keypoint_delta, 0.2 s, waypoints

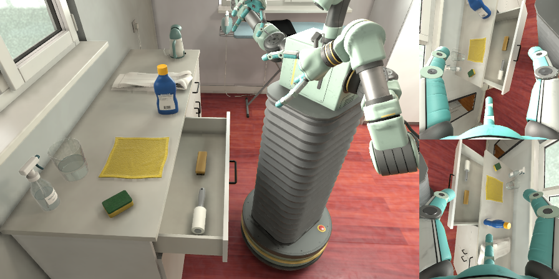R 126 361 1146, -51 65 -56, -86 -33 40, 131, tips 0 -74 147, 63 37 147, -63 37 147. L 207 394 738, -58 67 46, 78 29 56, 142, tips 0 82 147, 71 -41 147, -71 -41 147. Camera 1724, -1 64 77, 100 2 0

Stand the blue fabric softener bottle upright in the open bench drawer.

R462503515479499510511511508t500508499i491495499m509495499 L500500500
